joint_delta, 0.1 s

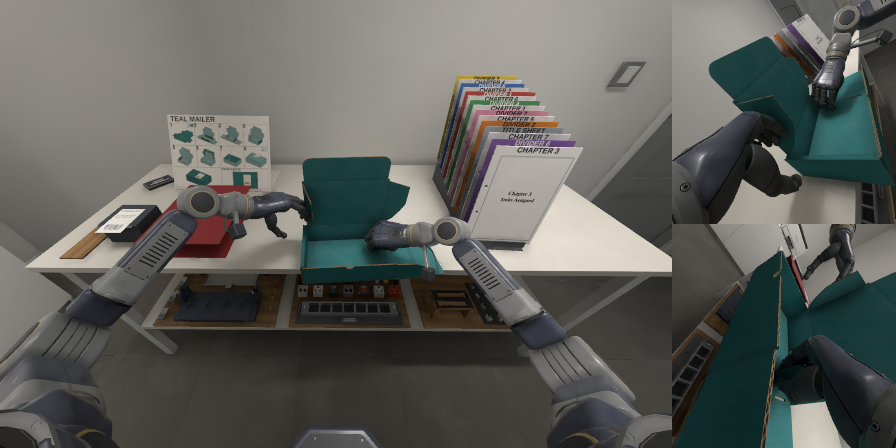R joints 46 54 -68 82 84 -56 -71, 589 -121 816, 46 14 -87, 14 96 23, 0, tips 12 43 123, 20 57 125, 4 55 124, -12 54 121, -28 54 109. L joints 49 67 -67 87 92 -55 -31, 575 120 920, 23 -33 -92, -52 75 -40, 58, tips 15 -9 124, 21 -84 126, 3 -80 125, -12 -85 121, -28 -87 109. Torso joints 459. Base. Head 0 41. Camera 112 3 1329, 75 0 -66, 0 -100 0

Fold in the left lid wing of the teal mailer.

R493490489482491503490500t505517493i499488496m500495498r500498499l501499500 L504508443600287574783504t500499500i500498500m502493501l500500500 T499 B500500500
